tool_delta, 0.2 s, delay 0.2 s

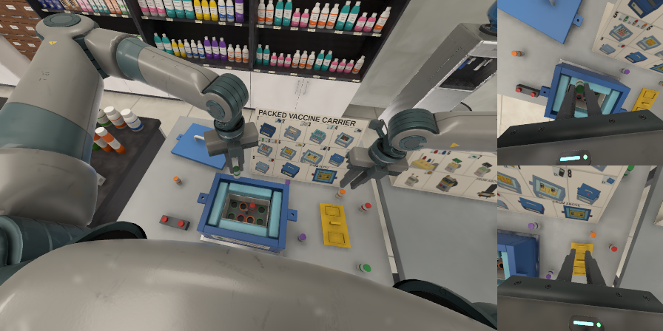R 341 515 248, 0 100 0, 98 0 -19, 23. L -41 461 281, 1 100 1, 96 -1 26, 21. Base. Camera 693, 0 85 53, 100 0 0

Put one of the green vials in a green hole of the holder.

R500501500 L404562557497498552490 B500500500
